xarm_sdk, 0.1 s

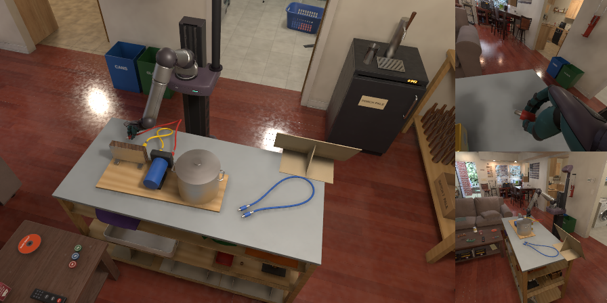R 463 -212 51, 21 -31 -93, -74 -67 6, 15, tips 15 31 124, 24 60 126, 7 61 125, -10 42 57, -21 41 52. Base. Camera 1537 582 1325, -65 -13 -75, -24 97 4
arm.set_servo_cartesian([462.9, -211.9, 51.1, 176.5, -21.8, -46.4])
arm.set_gripper_position(132)
arm.move_thumb(15.3, 30.8, 124.0)
arm.move_index(23.6, 60.2, 125.6)
arm.move_middle(6.8, 61.1, 125.4)
arm.move_ring(-10.2, 41.6, 56.7)
arm.move_little(-21.5, 40.8, 51.5)
base.move(0.0, 0.0, 0.0)

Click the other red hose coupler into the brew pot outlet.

arm.set_servo_cartesian([447.3, -162.2, 92.2, 178.7, -21.6, -40.8])
arm.set_gripper_position(3)
arm.move_thumb(17.0, 51.5, 117.1)
arm.move_index(21.6, 49.3, 121.7)
arm.move_middle(6.0, 50.0, 120.4)
arm.move_ring(-10.5, 41.9, 56.5)
arm.move_little(-21.0, 40.8, 51.4)
base.move(0.0, -0.1, 0.0)
